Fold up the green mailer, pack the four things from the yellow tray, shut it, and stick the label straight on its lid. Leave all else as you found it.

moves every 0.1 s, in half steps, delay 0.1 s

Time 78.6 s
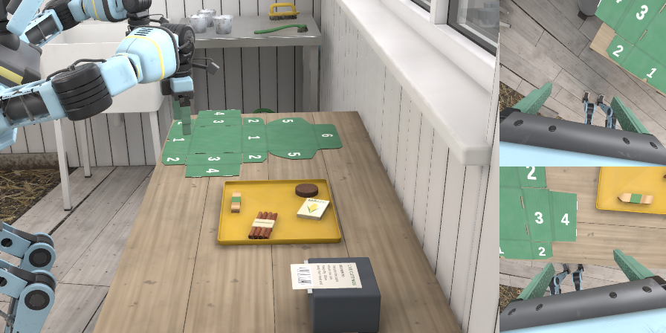C524 R454633615500600500527500404110e412590552 L411629745500600500527500404110e342587779

hold
R500494500e504514500 L500494500e506512503
R500478500e512530503 L500478500e514528504
R500462500e513532510 L500462500e520534502
R500452500500500498500e512526516 L500452500e525526497
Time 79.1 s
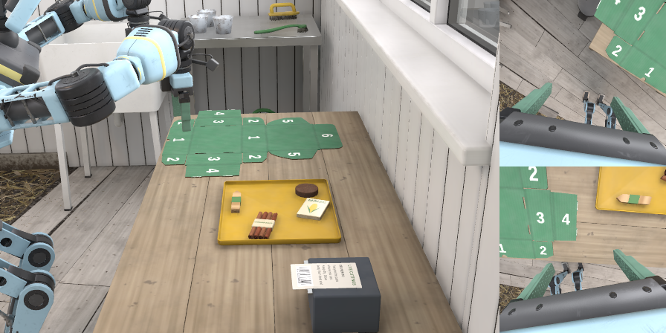C524 R454628615500600500527500404110e414595553 L410624745500600500527500404110e344592780

R500450500e510514519 L500450500e521514492
R500460500e506506517 L500460500e517506492
R500468500500500502500e504502517 L500468500e513502489
R500474500e501492512 L500474500e505486495
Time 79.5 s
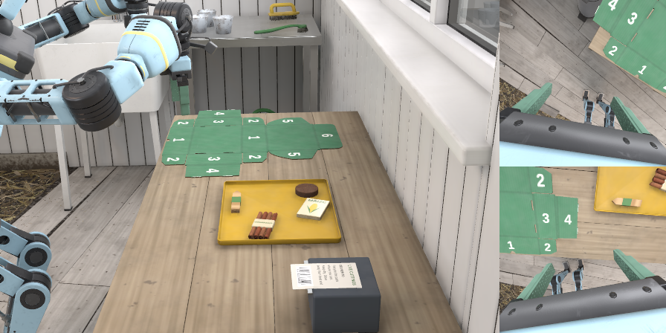C524 R454619615501600501527500404110e415597556 L410615745500600499528499404110e348594778

Re500488504 Le496484498
R500500500
hold
L502498500
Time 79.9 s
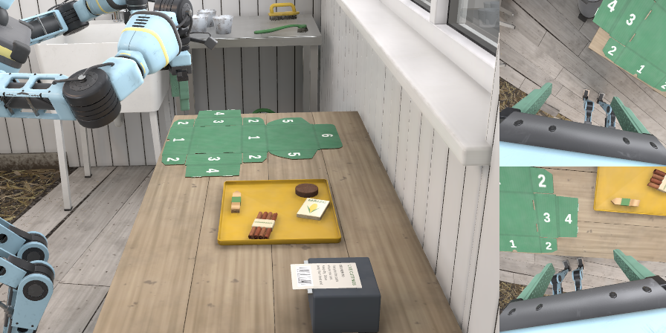C524 R454618615500600500527500404110e415596557 L410614745500600500528500404110e348592778

hold
hold
B506498499
B518495498
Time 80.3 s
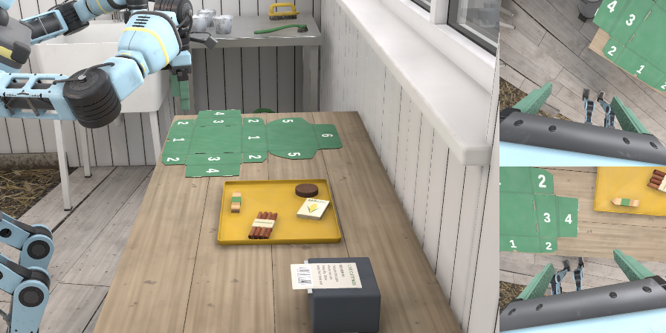C524 R454617615501600500527500404110e416595557 L411613745500600500527499404110e349592778

B533490496
R510506501 B545486495
L508504499 B552484494
B555483494
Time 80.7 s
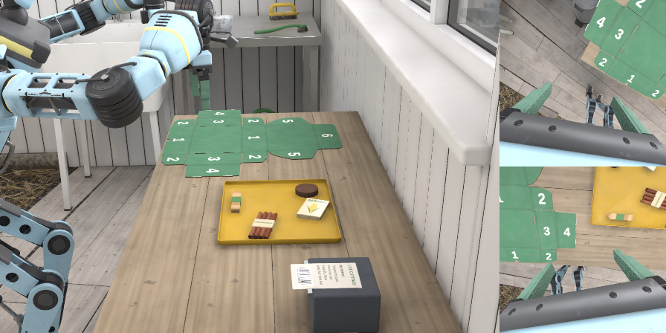C524 R472617612501600500525500403110e433595555 L431614743500600500526499403110e369592777

B554483494
B547485495
B537489496
B523493497
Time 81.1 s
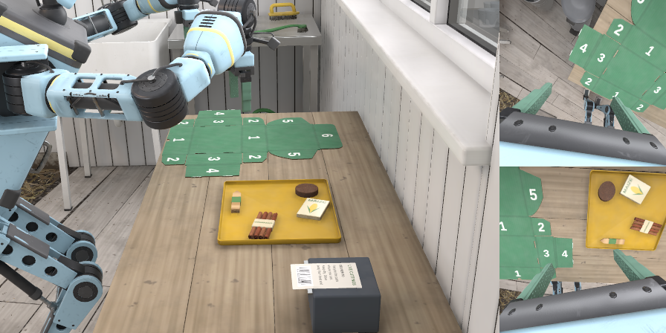C524 R494618609500600500524500403110e453595552 L455614741500600500525500403110e393592775

hold
hold
hold
hold
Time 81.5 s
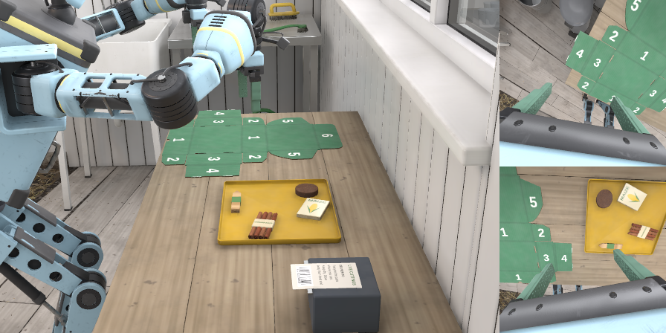C524 R495617609501600500524500403110e455595552 L456613740500600500524499403110e395592775

hold
hold
hold
R499504508500502500460 L506506499500502500460
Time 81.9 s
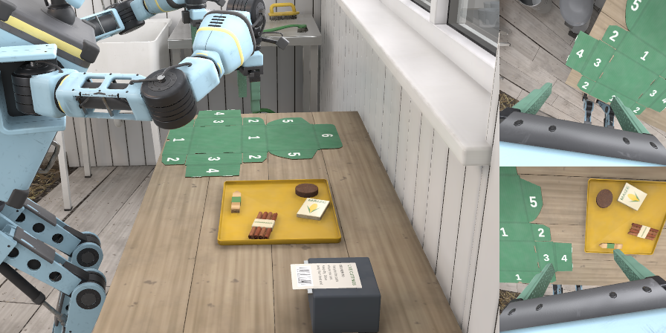C524 R495617609501600500524500403110e455595552 L456614740500600500524500403110e395592775

R497532544502506500460e505490513 L541536491498508500460e516490488
R494562584504512500460e511478529 L581570483496512500460e533478474
R492578606504516500468e516488548 L603588482496516500471e551490458
R491582610504516500500e521514565 L609594481496516500500e565516443
